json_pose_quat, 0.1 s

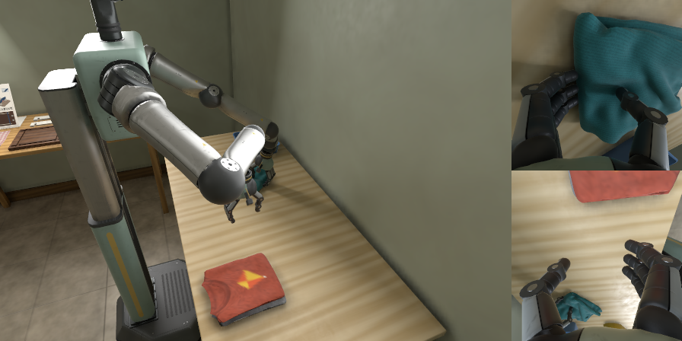R 363 -274 176, 1 0 -100, -100 0 -1, 82, tips 0 -51 145, 23 49 146, 0 49 146, -23 49 147. L 563 85 24, -13 15 -98, -69 70 20, 56, tips 0 38 145, 23 -36 146, 0 -36 146, -23 -36 146. Base. Camera 131 -1022 897, 28 77 -57, 94 -34 0
{"right": {"position": [0.363, -0.274, 0.176], "rotation": [0.005, -0.706, 0.708, -0.002], "gripper": 0.082, "thumb": [0.000, -0.051, 0.145], "index": [0.023, 0.049, 0.146], "middle": [0.000, 0.049, 0.146], "ring": [-0.023, 0.049, 0.147]}, "left": {"position": [0.563, 0.085, 0.024], "rotation": [0.034, 0.375, -0.922, -0.094], "gripper": 0.056, "thumb": [0.000, 0.038, 0.145], "index": [0.023, -0.036, 0.146], "middle": [0.000, -0.036, 0.146], "ring": [-0.023, -0.036, 0.146]}, "base": [0.000, 0.000, 0.000]}

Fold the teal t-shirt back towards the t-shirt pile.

{"right": {"position": [0.364, -0.274, 0.176], "thumb": [0.000, -0.051, 0.144], "middle": [0.000, 0.049, 0.147]}, "left": {"position": [0.562, 0.085, 0.023], "rotation": [0.035, 0.375, -0.921, -0.095], "thumb": [0.000, 0.039, 0.145], "index": [0.023, -0.037, 0.147], "middle": [0.000, -0.035, 0.146], "ring": [-0.023, -0.035, 0.146]}}
